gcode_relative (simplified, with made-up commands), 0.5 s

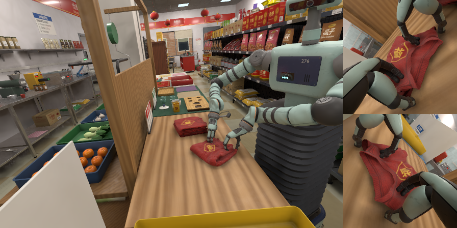R 465 -161 835, 11 3 -99, 78 61 11, 44, tips 13 11 104, 18 68 105, 3 68 105. L 438 -39 836, 15 4 -99, -97 22 -14, 43, tips 12 -10 104, 18 -65 106, 3 -65 105. Base. Camera 956 493 1333, -34 -86 -37, -91 41 -10

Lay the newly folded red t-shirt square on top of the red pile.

T1 G91 G1 X5.3 Y4.4 Z-0.9 A0.4 B-1.9 C0.0 S19.1
T1 M100 (thumb) 0.1 4.3 0.0
T1 M100 (index) -0.1 -3.8 0.0
T1 M100 (middle) 0.0 -5.0 -0.3
T2 G91 G1 X6.9 Y-1.4 Z1.4 A0.8 B-3.4 C0.4 S26.8
T2 M100 (thumb) -0.3 -2.2 0.0
T2 M100 (index) 0.0 8.6 0.1
T2 M100 (middle) 0.1 7.0 0.0
